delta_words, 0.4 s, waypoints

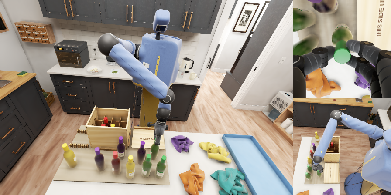R 145 779 570, 0 100 0, 13 0 99, 16, tips 0 -23 176, 15 16 177, -15 15 178. Base. Camera 1016, 5 59 80, 100 -9 0

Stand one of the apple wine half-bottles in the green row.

R up 9 away 1 tipaway 0 close 14t500529486i500476489m500476489 B500500500
